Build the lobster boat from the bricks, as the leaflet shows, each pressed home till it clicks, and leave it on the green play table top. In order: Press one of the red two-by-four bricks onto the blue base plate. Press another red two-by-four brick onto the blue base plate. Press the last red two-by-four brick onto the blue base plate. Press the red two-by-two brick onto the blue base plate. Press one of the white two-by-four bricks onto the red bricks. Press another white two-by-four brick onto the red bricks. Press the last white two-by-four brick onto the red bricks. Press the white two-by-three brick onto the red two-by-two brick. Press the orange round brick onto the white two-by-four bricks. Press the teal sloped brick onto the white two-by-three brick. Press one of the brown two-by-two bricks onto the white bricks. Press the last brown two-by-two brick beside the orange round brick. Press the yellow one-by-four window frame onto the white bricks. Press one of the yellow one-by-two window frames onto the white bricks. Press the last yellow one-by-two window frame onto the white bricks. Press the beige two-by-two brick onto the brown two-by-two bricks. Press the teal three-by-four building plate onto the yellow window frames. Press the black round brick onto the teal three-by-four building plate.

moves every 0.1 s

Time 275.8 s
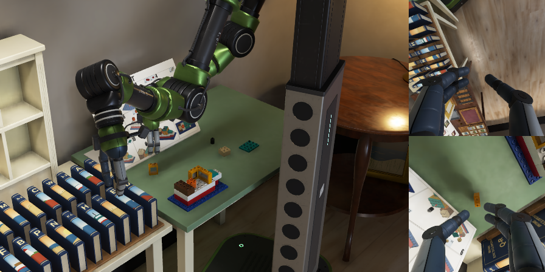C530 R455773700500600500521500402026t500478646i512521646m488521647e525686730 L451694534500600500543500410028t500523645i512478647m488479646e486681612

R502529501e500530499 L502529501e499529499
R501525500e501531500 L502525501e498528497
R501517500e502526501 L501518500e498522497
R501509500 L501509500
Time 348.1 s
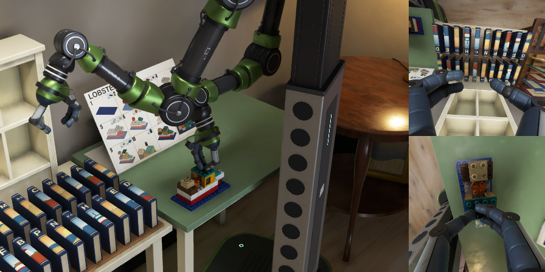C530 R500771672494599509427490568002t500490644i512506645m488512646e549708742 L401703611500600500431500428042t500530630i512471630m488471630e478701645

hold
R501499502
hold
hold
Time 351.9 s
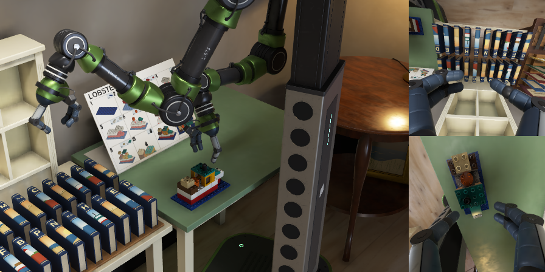C530 R500764682497600505440494580065t500458645i512540646m488540647e555710749 L401703611500600500431500428042t500530630i512471630m488471630e478701645

R503489566495534498500
R504490570496536498500
R504491571497537499500
R505492571499538499500
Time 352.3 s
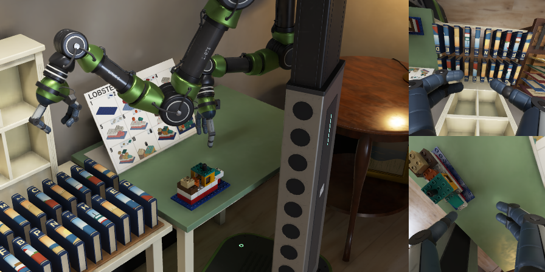C530 R501761703500600500474500597069t500456645i512542646m488542647e569710761 L401703611500600500431500428042t500530630i512471630m488471630e478701645

R505492571500538500500
R505493570500538500500
R506493570501538500500
R506493569501538500500
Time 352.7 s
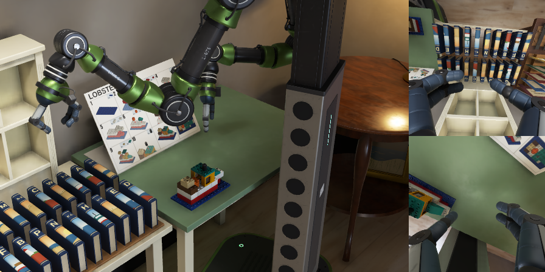C530 R502758724501600499515501599069t500456645i512543646m488542647e586708765 L401703611500600500431500428042t500530630i512471630m488471630e478701645

R506493566501537500500
R506493561502535501500
R505494552502530501500
R505495541502523501500
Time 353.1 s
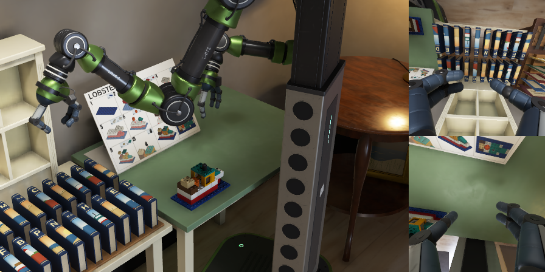C530 R503756742501600499549500587069t500456645i512543646m488542647e597704759 L401703611500600500431500428042t500530630i512471630m488471630e478701645

R503497527501515501500
hold
hold
R501500502501501500500
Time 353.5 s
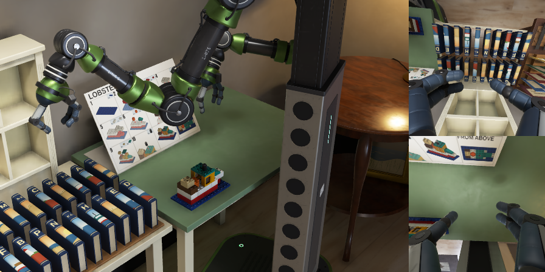C530 R504756747500600500557500582069t500456645i512543646m488542647e600703755 L401703611500600500431500428042t500530630i512471630m488471630e478701645

hold
hold
hold
hold
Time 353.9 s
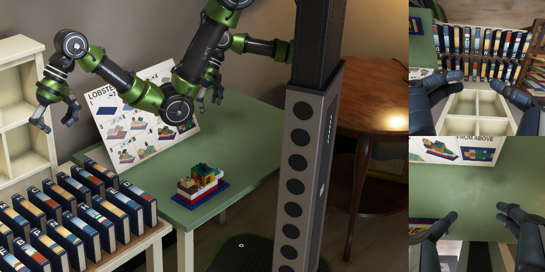C530 R504756747500600500557500582069t500456645i512543646m488542647e600703755 L401703611500600500431500428042t500530630i512471630m488471630e478701645

hold
hold
hold
hold
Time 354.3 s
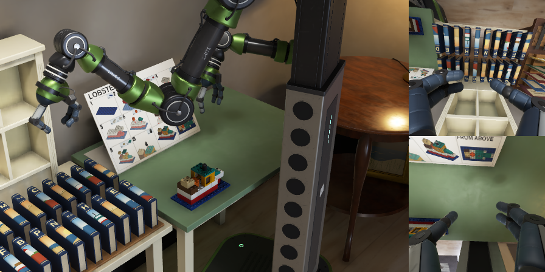C530 R504756747500600500557500582069t500456645i512543646m488542647e600703755 L401703611500600500431500428042t500530630i512471630m488471630e478701645

hold
hold
hold
hold
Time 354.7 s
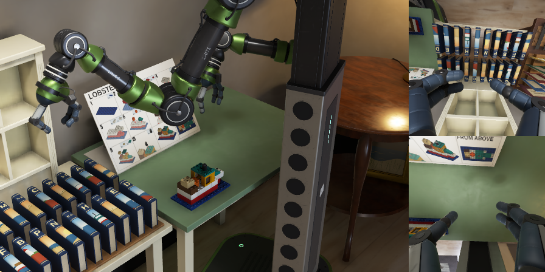C530 R504756747500600500557500582069t500456645i512543646m488542647e600703755 L401703611500600500431500428042t500530630i512471630m488471630e478701645

done
